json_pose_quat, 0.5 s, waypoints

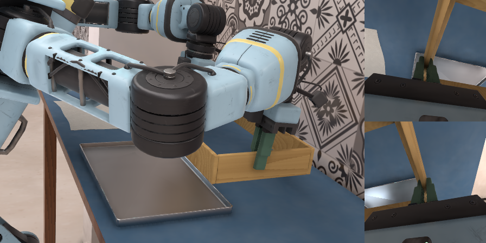R 475 -393 111, -11 0 -99, 0 -100 0, 8. L 474 -59 113, -10 0 -99, 1 -100 0, 8. Base. Camera 16 -1105 453, 37 87 -32, 93 -36 9
{"right": {"position": [0.475, -0.393, 0.111], "rotation": [0.001, 0.998, 0.002, -0.055], "gripper": 0.008}, "left": {"position": [0.474, -0.059, 0.113], "rotation": [0.001, -0.999, -0.005, 0.052], "gripper": 0.008}, "base": [0.000, 0.000, 0.000]}

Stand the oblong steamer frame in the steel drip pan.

{"right": {"position": [0.294, -0.411, 0.070], "rotation": [-0.001, 0.998, 0.002, -0.062], "gripper": 0.000}, "left": {"position": [0.292, -0.079, 0.070], "rotation": [0.002, -0.998, -0.005, 0.059], "gripper": 0.000}}
